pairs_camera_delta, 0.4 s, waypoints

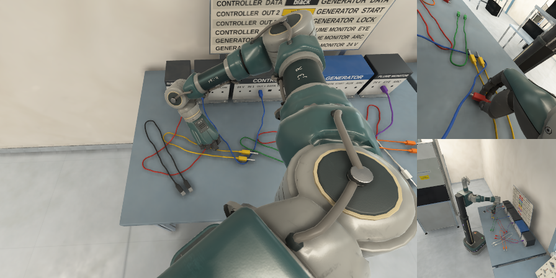R 13 13 710, 13 45 88, 60 67 -43, 7, tips 14 33 124, 24 56 126, 6 55 125, -10 41 59, -21 40 54. Base. Head -37 60. Camera 1442, 0 -49 -87

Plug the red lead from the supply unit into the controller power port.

position x=+2 y=-24 z=-42 rotation rx=-0.1 ry=+0.0 rz=+0.0 grip=-7 thumb thumb_x=+2 thumb_y=+18 thumb_z=-5 index index_x=-2 index_y=-9 index_z=-3 middle middle_x=-1 middle_y=-6 middle_z=-3 ring ring_x=+0 ring_y=+1 ring_z=-2 little little_x=+0 little_y=+1 little_z=-2 | base forward=+0 left=+0 turn_left=+0.0 | head pan=+0.1 tilt=+0.0
